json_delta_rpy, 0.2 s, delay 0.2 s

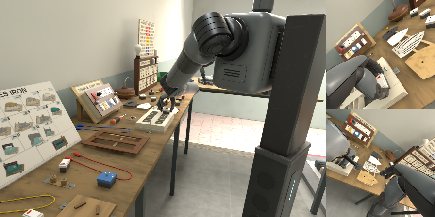R 540 -302 231, -2 0 -100, 94 34 -2, 96, tips 17 -13 122, 29 106 123, 6 107 125, -18 107 121. L 584 -92 65, 1 0 -100, -85 -53 0, 40, tips 17 -18 124, 26 -74 125, 6 -74 125, -14 -42 56. Base. Camera -320 778 463, 70 -65 -30, -67 -74 6

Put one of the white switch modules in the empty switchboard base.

{"left": {"position": {"x": -1.0, "y": -0.8, "z": -4.1}, "grip": 0.42, "thumb": {"thumb_x": 0.0, "thumb_y": 11.2, "thumb_z": 1.0}, "index": {"index_x": 0.0, "index_y": -6.0, "index_z": 1.0}, "middle": {"middle_x": 0.0, "middle_y": -5.0, "middle_z": 1.0}}}
